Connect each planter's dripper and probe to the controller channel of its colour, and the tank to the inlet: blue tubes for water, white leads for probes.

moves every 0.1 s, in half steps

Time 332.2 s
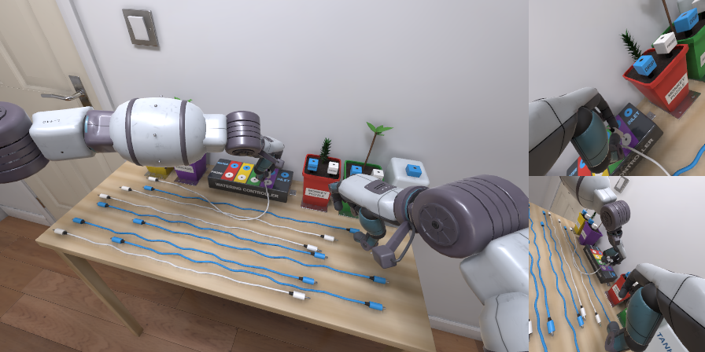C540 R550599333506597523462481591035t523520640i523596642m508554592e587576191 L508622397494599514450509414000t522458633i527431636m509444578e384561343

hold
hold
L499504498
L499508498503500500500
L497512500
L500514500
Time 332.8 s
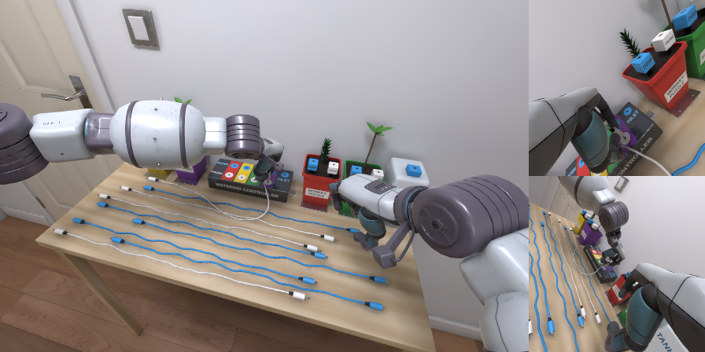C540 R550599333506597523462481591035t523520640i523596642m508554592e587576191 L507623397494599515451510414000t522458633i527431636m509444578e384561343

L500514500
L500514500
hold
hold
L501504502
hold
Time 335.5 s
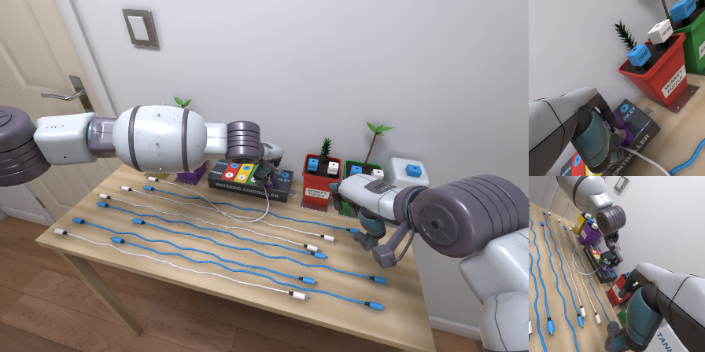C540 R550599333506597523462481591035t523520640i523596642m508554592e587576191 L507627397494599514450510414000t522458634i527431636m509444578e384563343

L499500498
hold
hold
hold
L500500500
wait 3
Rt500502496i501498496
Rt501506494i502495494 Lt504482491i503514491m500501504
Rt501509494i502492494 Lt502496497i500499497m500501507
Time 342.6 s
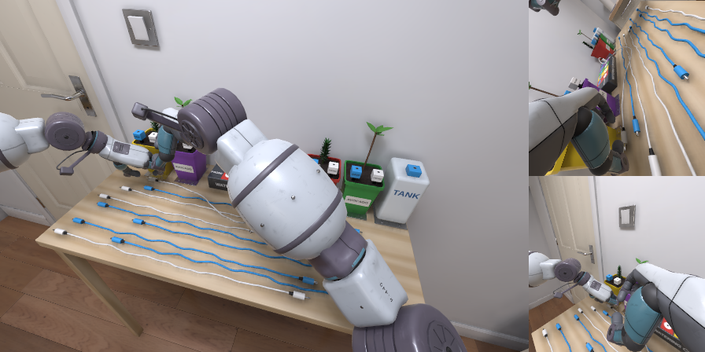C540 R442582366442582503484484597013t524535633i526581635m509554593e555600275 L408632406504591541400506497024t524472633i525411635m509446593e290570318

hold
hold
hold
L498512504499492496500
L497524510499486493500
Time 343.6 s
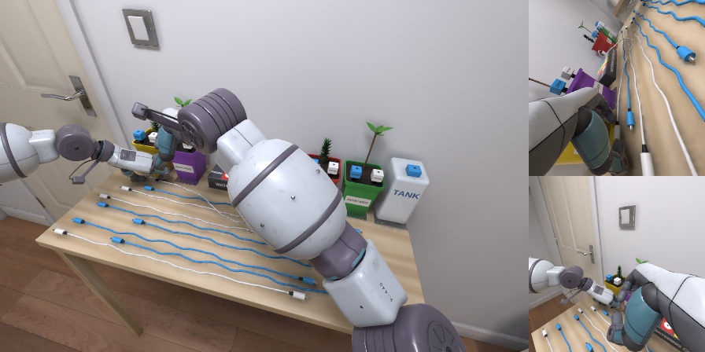C540 R442582366442582503483484597013t524535633i526581635m509554593e555600275 L409641410506591542401510491023t524472633i525411635m509446593e292574320

hold
hold
hold
hold
hold
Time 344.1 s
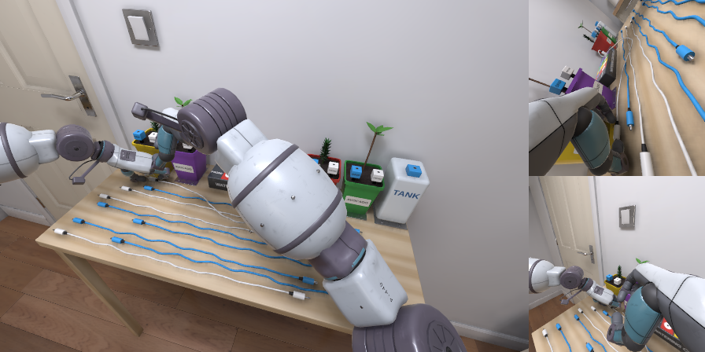C540 R442582366442582503483484597013t524535633i526581635m509554593e555600275 L409641410506591542401510491023t524472633i525411635m509446593e292574320

hold
hold
Lt500496500i501504500
Lt500495500i501505500
hold
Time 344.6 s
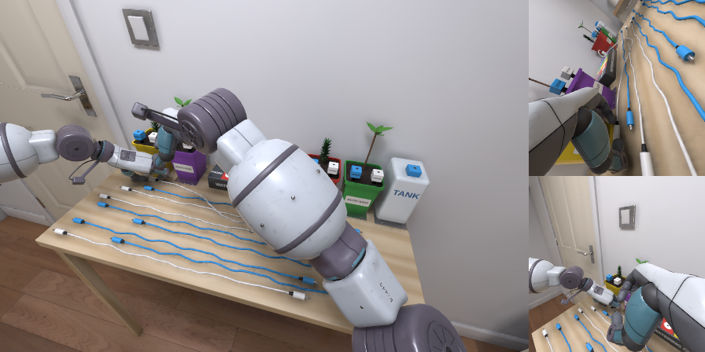C540 R442582366442582503483484597013t524535633i526581635m509554593e555600275 L409641410506591542401510491018t524469633i526415635m509446593e292574320

Li500505500
Li500505500
Lt499499500i500505500
Lt500498500i501505500
Lt500496500i501505500
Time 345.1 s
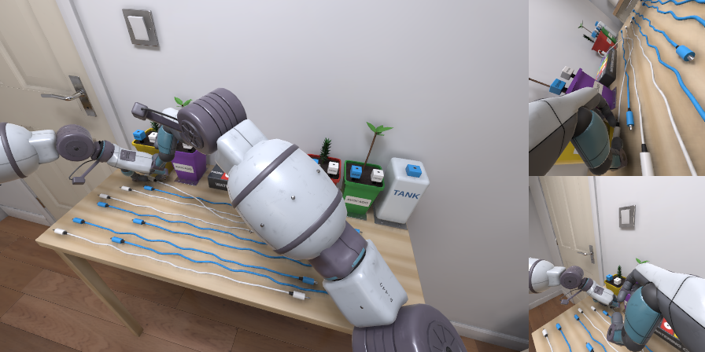C540 R442582366442582503483484597013t524535633i526581635m509554593e555600275 L409641410506591542401510491012t524466633i526422635m509446593e292574320

Lt500496500i501505500
Lt500499499i500501499
Lt500496498i500503498m500500497
Lt501493497i501506497m500501496
Lt501492497i501507497
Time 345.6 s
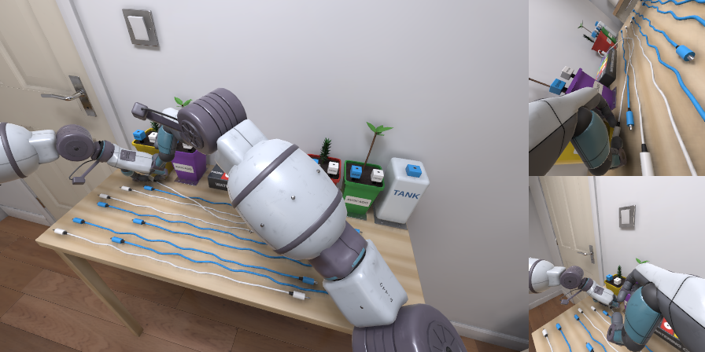C540 R442582366442582503483484597013t524535633i526581635m509554593e555600275 L409641410506591542401510491010t524465634i527424635m509446590e292574320

Lt501491496i501508497m500500496
Lm500500496
Lm500500496
Lt502491496m500500496
hold
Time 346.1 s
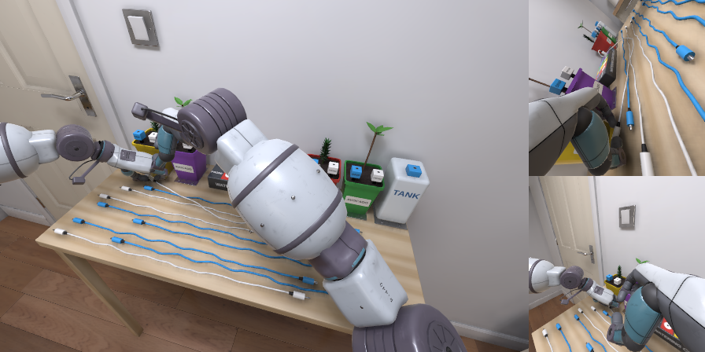C540 R442582366442582503483484597013t524535633i526581635m509554593e555600275 L409641410506591542401510491009t523465634i527424634m509446584e292574320

Lm500500496
hold
L499492496m500500497
L497476487
L481464485500498500500i501507498m500499498
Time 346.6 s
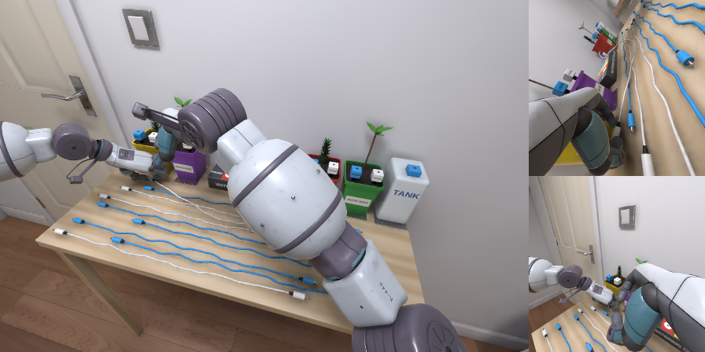C540 R442582366442582503483484597013t524535633i526581635m509554593e555601275 L409638409506591542401510491009t523465634i527424634m509446580e291573319

L452464494500492500500
L426474509499488498500
L413488522497486500500e459492464
L412506528498486501500e465496469
L421520526500486500500e471502472
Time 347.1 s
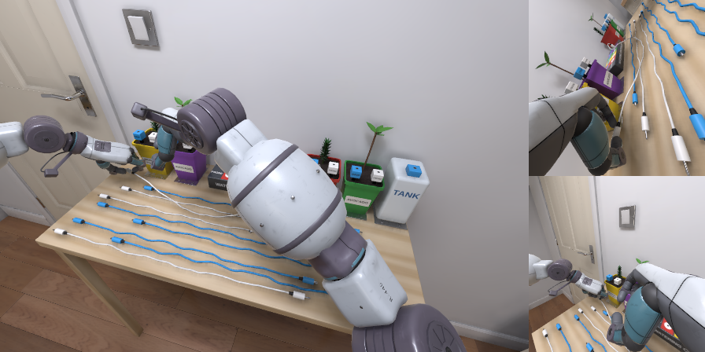C540 R442582366442582503483484597013t524535633i526581635m509554593e555601275 L389634412501591542402510481010t524465634i526424635m509445579e282571311

L442532517500490500500
L472532509
L492528503
hold
hold
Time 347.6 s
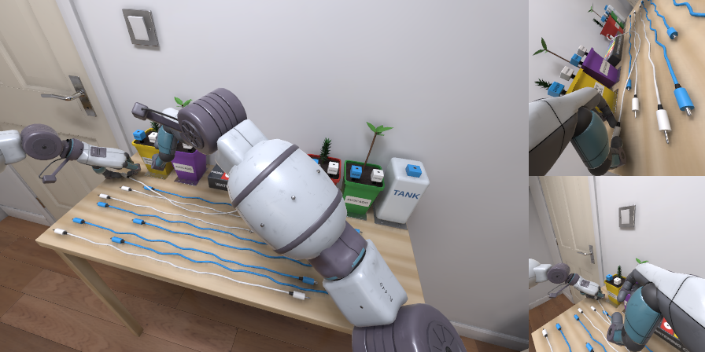C540 R442582366442582503484484597013t524535633i526581635m509554593e555601275 L384640414500591542403511477010t524465634i526424635m509445579e280574309

L502500499
hold
hold
hold
hold
Lt501495498i500504499
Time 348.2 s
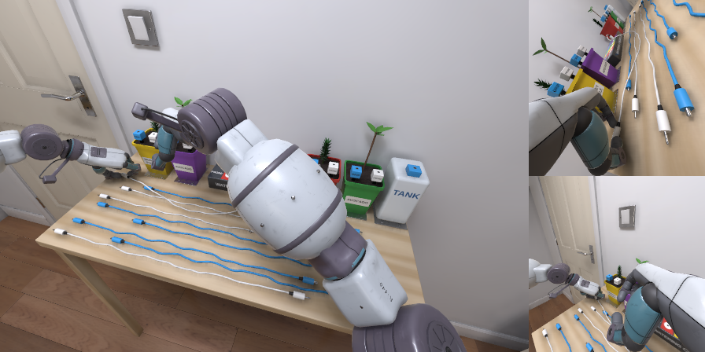C540 R442582366442582503483484597013t524535633i526581635m509554593e555601275 L384640414500591542403510477010t524465634i526424635m509445579e280574309

Lt500500499i500501500
Lt500501500i500499500
hold
Lt500501500i500499500
Lt500502500i500498500
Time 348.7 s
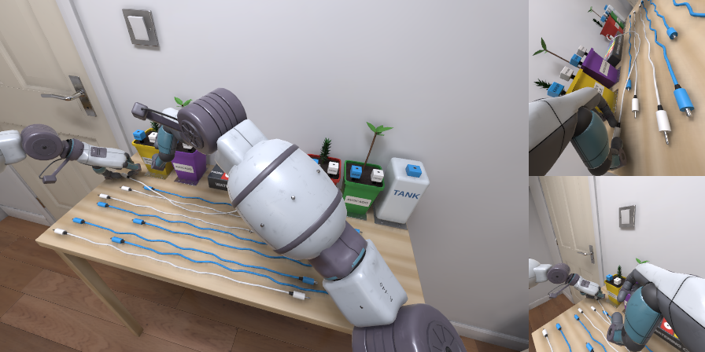C540 R442582366442582503483484597013t524535633i526581635m509554593e555601275 L384640414500591542403510477012t523466634i526423635m509445579e280574309

Lt500503500i499497500
Lt500501500i499496500m500501505
L500488500500496500500t501498500m500500507
L498470501496490498500t501497499i500498500m500499509
L497460500492478496500m500500508
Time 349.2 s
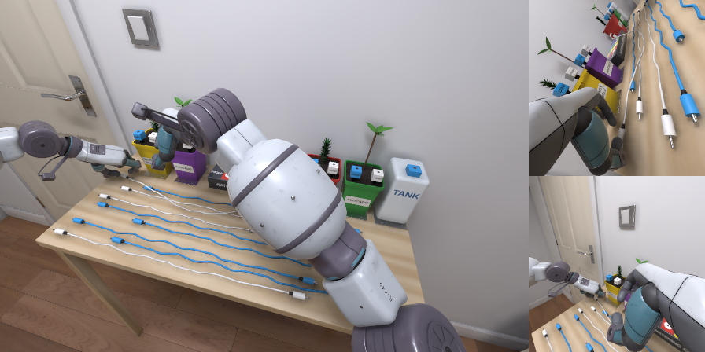C540 R442582366442582503483484597013t524535633i526581635m509554593e555601275 L384637414499592540404511473014t524466634i526419635m509445587e280573309

L497468500487466493500m500500506
L497482500483456491500m500500504e501480502
L496490501481452489500m500500502e502484503
L496492501481450489500e508488507
L495494504481450489500
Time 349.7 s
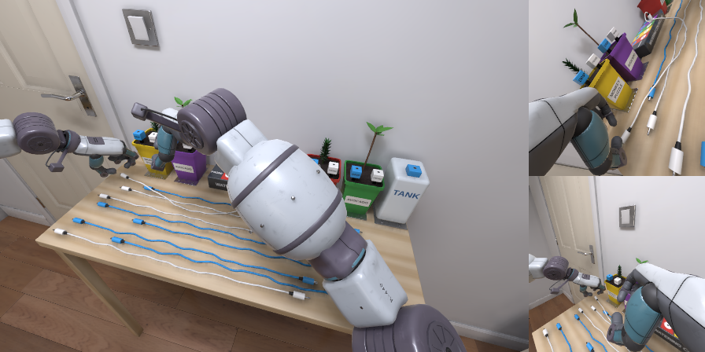C540 R442582366442582503483484597013t524535633i526581635m509554593e555601275 L382633413495597525423512437012t524465633i526419635m509446592e280569309

L498494504480450490500i499498500
L497502500480450490500
L496496501481450489500
L493496501481452489500e511494511
L493496501483458491500i500501500
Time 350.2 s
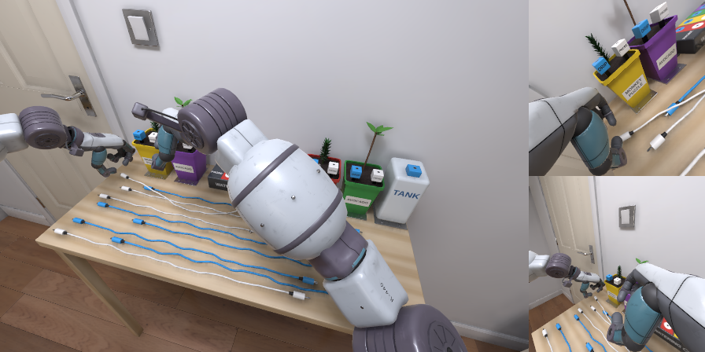C540 R442582366442582503483484597013t524535633i526581635m509554593e555600275 L381632413498600505457504410013t524465633i526418635m509446593e283569312

L497498500487466493500
L500496500492478496500
L500500500497490500500
hold
hold
hold
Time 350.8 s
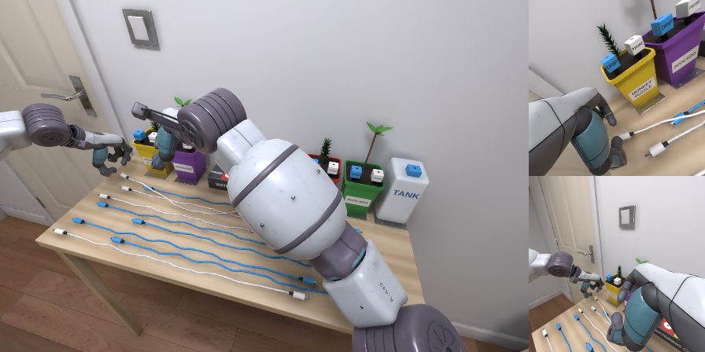C540 R442582366442582503483484597013t524535633i526581635m509554593e555600275 L381632413500600500470500405013t524465633i526419635m509446593e284568313

L498508501500516500500t500499500i500502500
L498518504500530500500i500501500
L496532508500536500500t500496499i500504499m500500498
L497540510499532498500t500501500i500501500m500500501e500510500
L501540507499520498500t500498499i500503499m500500499
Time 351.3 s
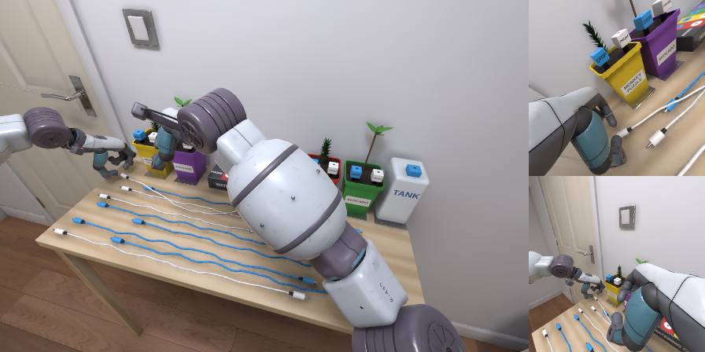C540 R442582366442582504484484597013t524535633i526581635m509554593e555600275 L381638414500600500450500414009t524463633i526421635m509446592e284570313

L501528504t500500501i500499501m500500501
L501516502500502500500i500499500
Lm500500501
Li500499500
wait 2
R488500504 Lt500496500i500503500
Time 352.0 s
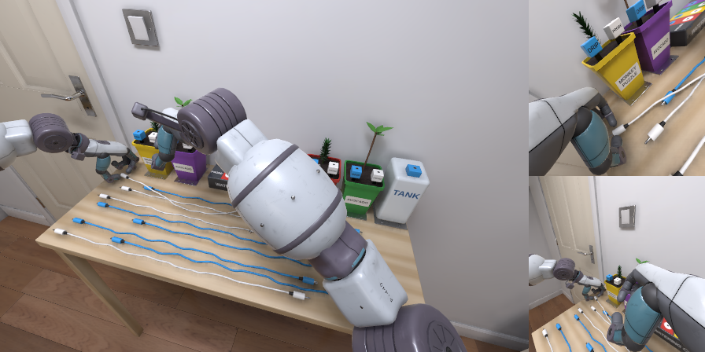C540 R442582366442582503483484597013t524535633i526581635m509554593e555600275 L381642414500600500446500416010t524463634i526420635m509446593e285571314

R475502507500502500500 Lt500495500i501505500
R461502508
R455504510500502500500 Lt500497500i501505500
R450504511500502500500 Lt500498500i500505500
R449504512 Lt500498499i500505500
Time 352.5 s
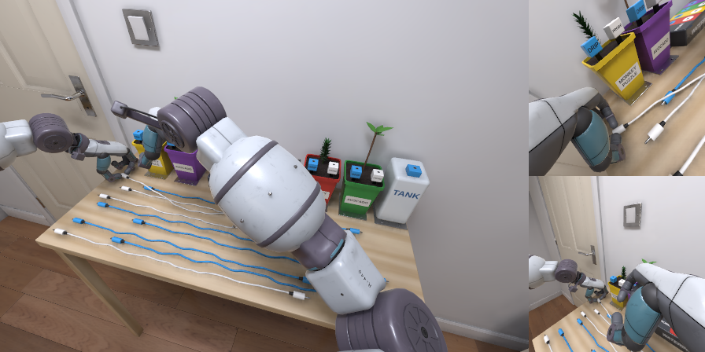C540 R433583368442582504485484598013t524535633i526581635m509554593e549601281 L381642414500600500447500415001t524458634i527427635m509446593e285571314

R450502514500502500500 Lt500497499i500505500
R450504514500504500500 Lt500496497i501505497m500500499
R450504511 Lt501489495i502510494m500501496
R450504511e468496527 L500496500t502484491i503514490
R450502511502502499500e468494527 L499470496i503514491m500500496
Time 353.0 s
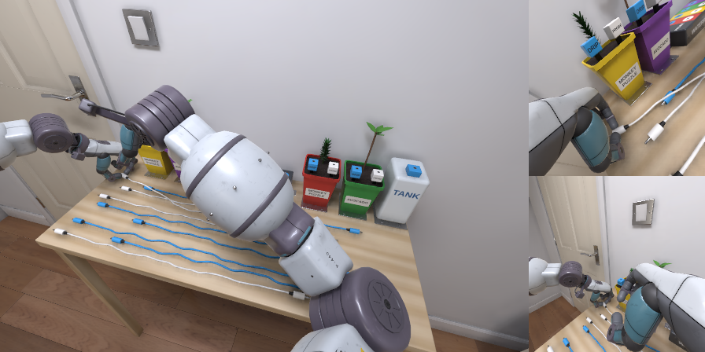C540 R420583371442582505487485598013t524535633i526581635m509554593e541601289 L381642414500600500447500415000t524457633i527430635m509446590e285571314

R451504512e465496527 L499440488496500498500t502483492i503516491m500500496
R450504511500502500500e464500528 L502428473478498492500m500500496
R450502511501504502500e464500525 L508434458459494486500m500500496
R450504511 L512454450448494485500m500500496
R451504512 L515466451445494485500
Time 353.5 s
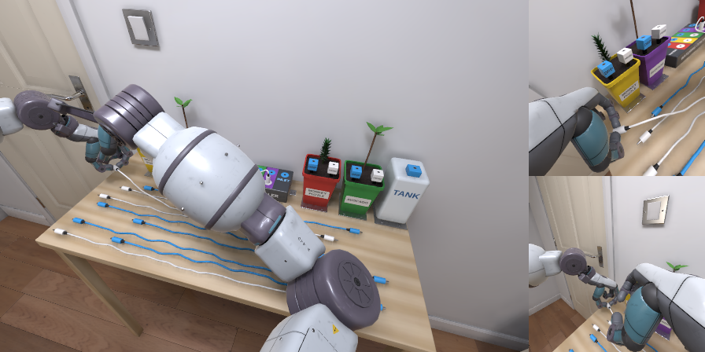C540 R408584374442582507489484598013t524535633i526581635m509554593e531600296 L382627406507597478449485416000t524456633i532430635m509446584e285567314

R453508514500502500500 L513476452444494483500t503484492m500500496
R451510512 L513476452444494483500
R455518510500502500500 L512478450444496483500e519504515
R463528511 L512480450444496483500m500498498e518506514
R472538509 L513478449444494483500e515510513
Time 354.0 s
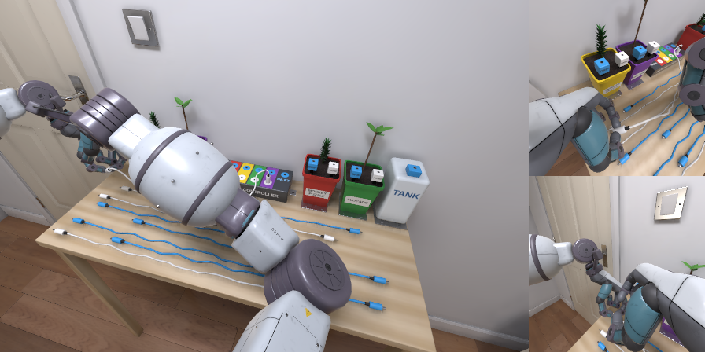C540 R396588378443582507490485598013t524535633i526581635m509554593e522601300 L386620391522575437448455428000t524456633i532430635m509446580e289567317

R482546509 L515482451445494485500
R488544507 L513484455451494485500
R492536506e496516495 L510486464460496488500t504484491i498516490
R496542505e503520490 L504492476475498491500
R503550508e506526488
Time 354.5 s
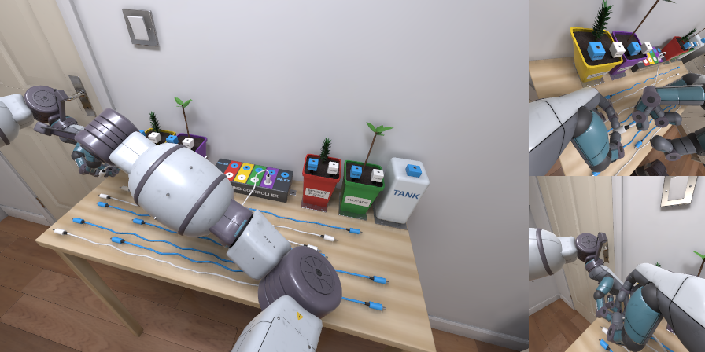C540 R393598379443582507490484598013t524535633i526581635m509554593e520607300 L389614380532544416444437446000t524456633i530430635m509444579e291571318

R507552509500502500500e505530486 L500500500497500500500
R508542507e506522488 L501502502498500501500
R505522504
hold
hold
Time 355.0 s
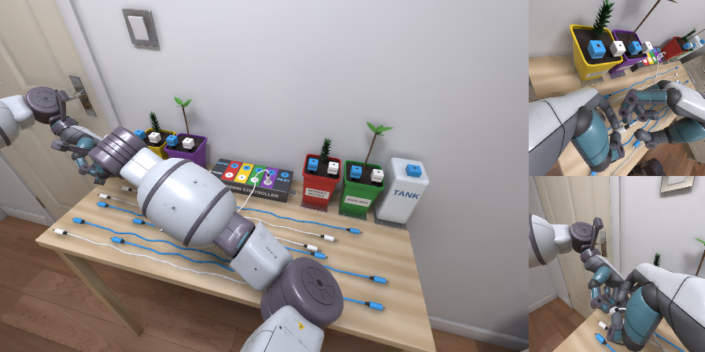C540 R394607381443582508491484598013t524535633i526581635m509554593e521612297 L389614380532543416444436447000t525456633i530430635m509444579e291572319

hold
Lt505484492i501516490
hold
hold
Lt503484492i503515491
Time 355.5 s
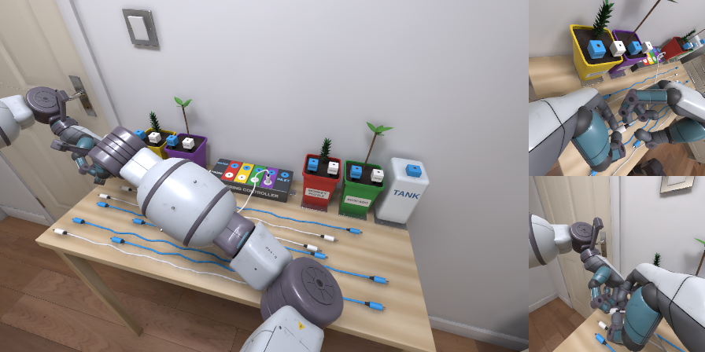C540 R394607381443582508491484598013t524535633i526581635m509554593e521612297 L389615380532543416444437447000t526456633i527430635m509444579e291572319

R500502500501500502500
R496508501505506504500
R493516501509512505500 Li500516490
R490520500512514509500
R492520499512512509500
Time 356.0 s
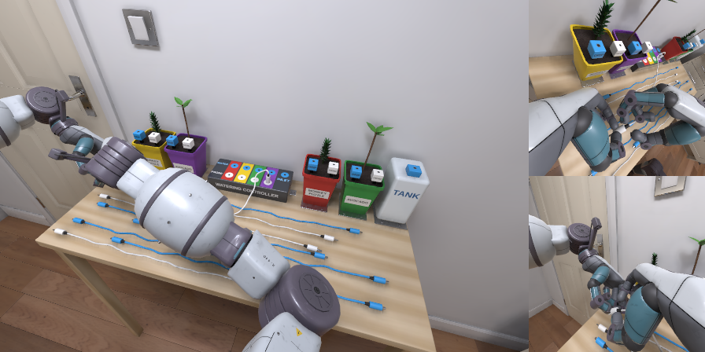C540 R393609381441579516498479598013t524535633i526581635m509554593e520617295 L389615380532543416444437447000t526456633i527430636m509444579e291572319

R494512499
R497506500504504502500
hold
hold
hold
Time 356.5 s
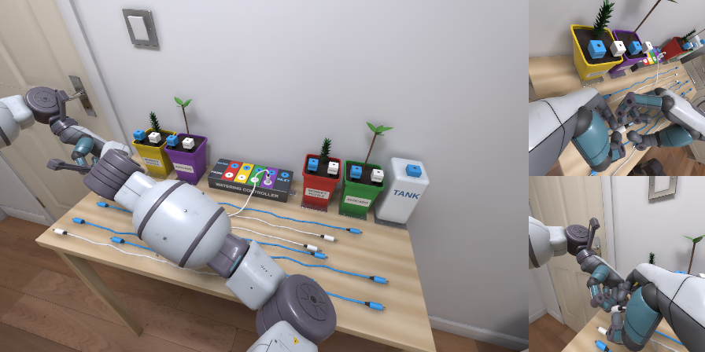C540 R393611382440577521502475597012t524535633i526581635m509554592e519621294 L389615380532543416444437447000t526456633i527430636m509444579e291572319

R497502500498500501500m500501501
R496508501501498512500t500504500i500496500m500500501
R491514502503498520500t500505500i500495500
R488516501501498517500m500500501
R488510501i501495500
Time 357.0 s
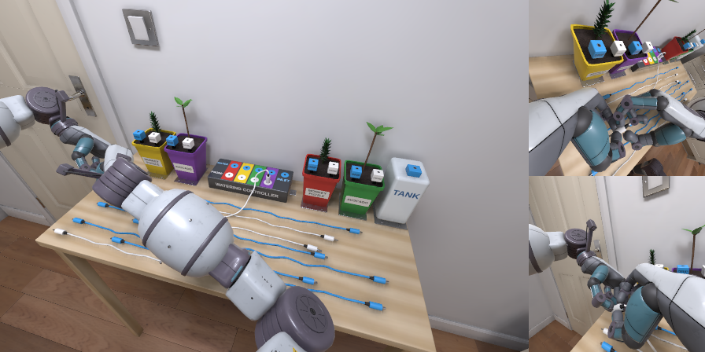C540 R391612382432570520503475597006t524539633i526577635m509554591e519627291 L389615380532543416444436447000t526456633i527430635m509444579e291572319

R490506500i501495500
Rt500501500i501495500
Rt500503500i500501500
R496504501t500504500i500501500
Rt500504500
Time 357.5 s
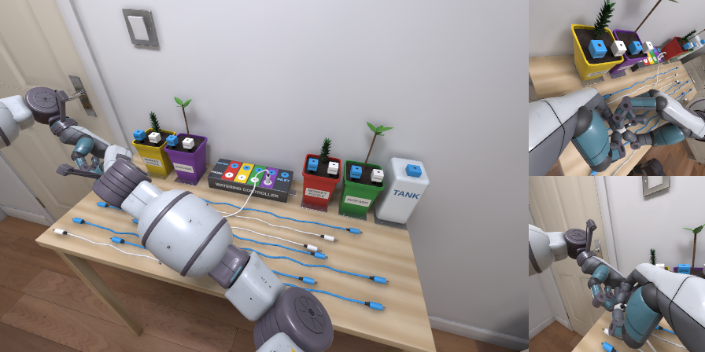C540 R391613382432570521503475597001t524543633i527575636m509554590e519628291 L388615380532543416444436447000t526456633i527430636m509444579e291572318

Rt500504500
Rt500503498i500496498
Rt501512494i502487494m500501499
Rt503519489i504480489m500500496 L503498498
R496504501500500500500t503522488i504478487
Rm500500496
Rm500500496
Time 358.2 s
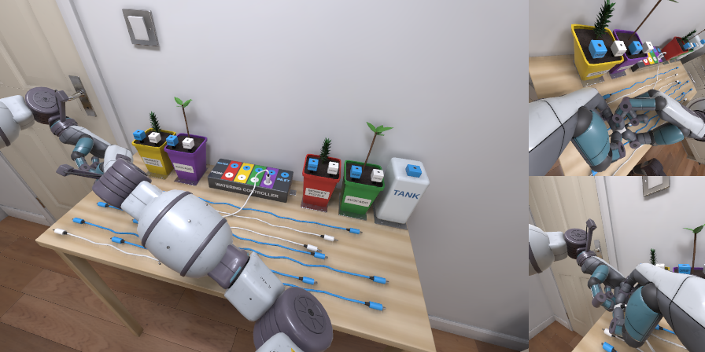C540 R391613382432570521504475597000t525544633i528572635m509555587e518628290 L388615380532543416444436447000t526456633i527430635m509444579e291572318

hold
Ri503478487m500500496 Lt501488494i502512493
Lt501496498i501504498
Rm500500496 L502500499t500501500i500499500
hold
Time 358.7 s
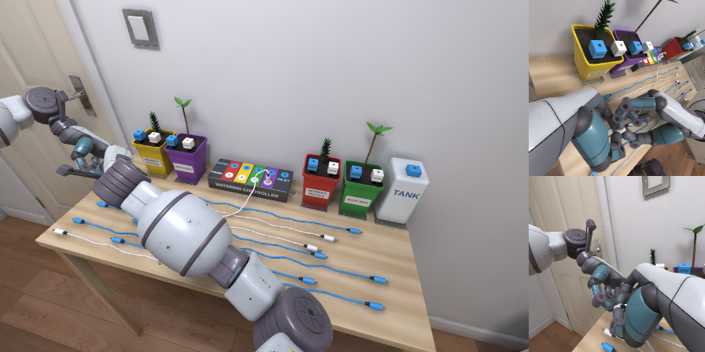C540 R391613382432570521504475597000t524544633i527572636m509555581e518628290 L388615380532543416444437446000t526457633i527429636m509444579e291572318

Rt504523487m500501497 L499502498t501501500
R497502500 L494504499t501501500i500499500
L487506503t501503500i500497500
R500500500t504522488 L475510510t499508500i499492499m500501504
Rt503518490i504482489m500500499 L465512517t498509500i498490499m500500507
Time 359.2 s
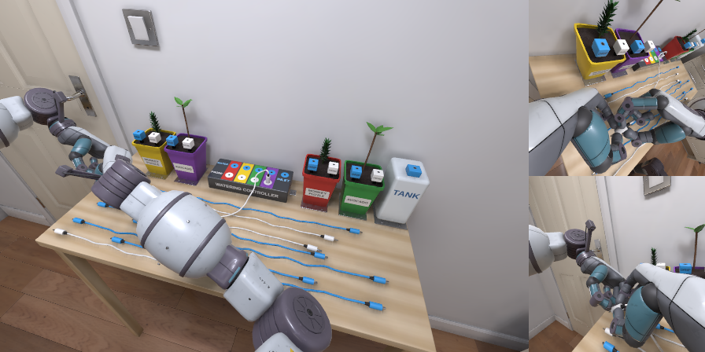C540 R390613382432570521503475597000t524545633i527572636m509556578e518628291 L386616381532543416444437447005t526460633i527425635m509444579e290573318

Rt503515493i503486492m500501497 L461510525t498505500i499493500m500500507
Rt502511495i502489494m500500498 L464504528m500500508e506496505
Rm500499500 L478500520m500500507
Lm500501506
L500500500
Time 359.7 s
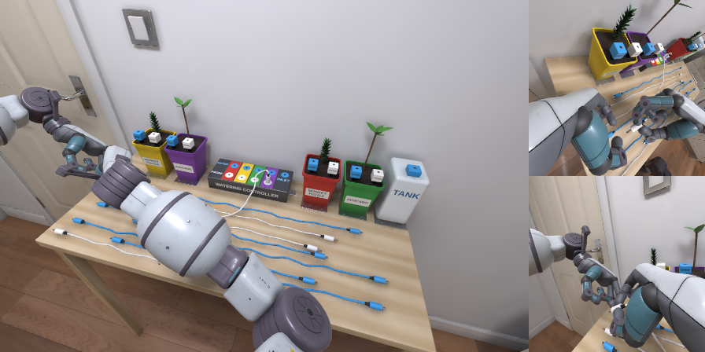C540 R390613382432570521503475597000t523545633i527572636m509556577e518628291 L379617386532543416444437447013t524465633i526418635m509445591e291572319

hold
hold
R513492507505490494500 L504494495511502501500t500504500i500497500
R530482512511480484500e544440511 L509488488522506503500t500507500i499493500
R549468520516470478500t502513494i502487493m500500501 L512478480532508503500t500510502i499490500
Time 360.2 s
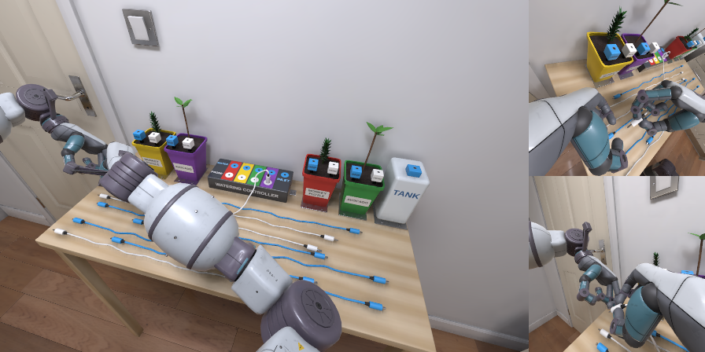C540 R394611383435574518493471595000t523545633i527572636m509555577e522623292 L380616385529551419443441442020t524470633i525414635m509446592e289571317

R557462521519462472500t503515493i503485492 L516476475538510503500t498511506i498489505
R562458525519458470500t503517491i504483490 L516474472542510505500t497508505i498492506
R562458528521458468500t503519490i504481489 L516474472542512505500t497505504
R562458528519458470500t504522488i505479487 L515476473542512505500t498502502e467478467
R561460526519458470500t504524486i505477485 L515478473544510504500e465482464
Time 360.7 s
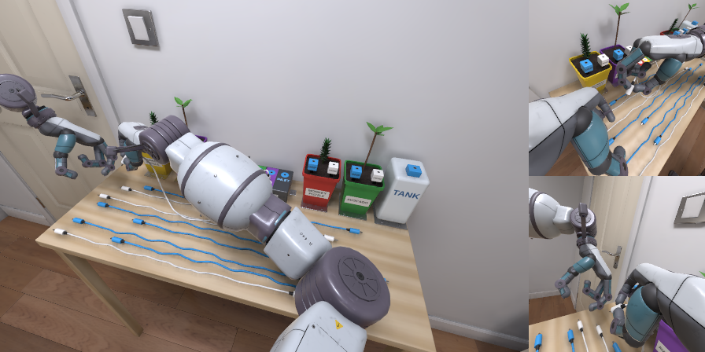C540 R409602389451587512452462579000t523545633i527572636m509556578e535598294 L383611379519578441439462430035t521480640i523404641m509446592e281567310

R562458525519458470500 L516476472544510504500e469482466
R558460523521458468500 L515478471541510504500t502500500
R558456523521458468500 L516476472541512504500
R557464521518458468500 L515482471541512504500
R558462523519458470500 L516480472544512504500
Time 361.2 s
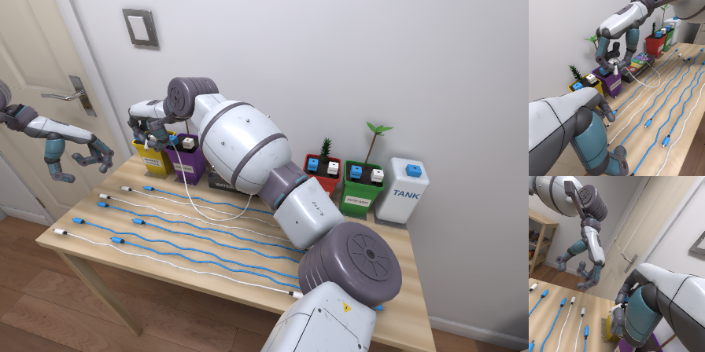C540 R425592395471595514419468549000t523545633i527572636m509556578e535585297 L387606373512595473433487427035t523480640i523404641m509446592e273564301

R558462523521458468500 L516480472544510504500
R560464525521458468500 L515480471541510504500
R559468527520458467500 L515480468541512504500
R560486545518462468500 L514482469542512505500
R555504558516468472500e460464526 L513484472541510504500
